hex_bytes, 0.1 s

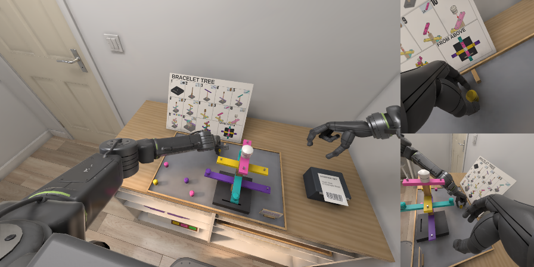R 343 377 284, -41 87 -28, -57 0 82, 41, tips 12 12 104, 20 66 105, 6 66 105, -8 34 55, -18 33 50. L 89 645 480, 25 97 -5, -20 0 -98, 16, tips 13 -19 105, 13 -60 105, 6 -37 62, -8 -34 55, -18 -33 50. Base. Camera 675, 0 74 67, 100 0 0

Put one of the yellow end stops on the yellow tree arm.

8008008008008008007D7800800800800800800800800800800800800800800800800800800800800800E1A800800800800800800800800800800800800800800800800800800
